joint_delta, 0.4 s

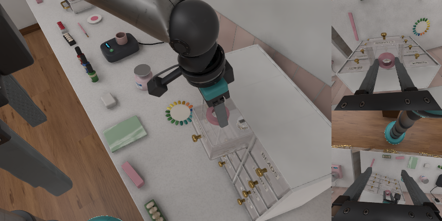R joints 122 50 -86 131 -56 97 -96, 248 -125 538, 0 0 -100, 0 100 0, 80. L joints 96 -5 -114 59 96 -63 50, 522 -93 334, 26 -6 -96, 24 97 0, 40. Torso joints 522. Camera 306 -290 738, 26 53 -81, 84 -54 -8

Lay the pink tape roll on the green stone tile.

R496502498505495496501500 L553648452768433554626490 T503
